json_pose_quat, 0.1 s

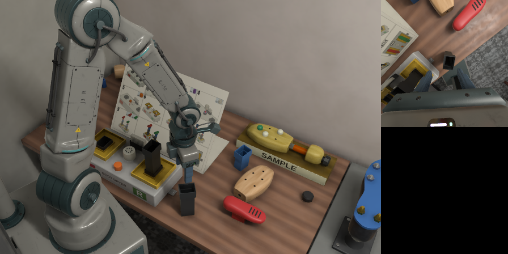R 376 -13 191, 0 1 -100, -31 -95 0, 62. Base. Camera -86 -606 1059, 46 57 -68, 78 -63 1
{"arm": {"position": [0.376, -0.013, 0.191], "rotation": [0.003, -0.987, 0.159, 0.000], "gripper": 0.062}, "base": [0.000, 0.000, 0.000]}

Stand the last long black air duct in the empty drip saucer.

{"arm": {"position": [0.377, -0.025, 0.175], "rotation": [-0.002, -0.973, 0.232, -0.001]}}
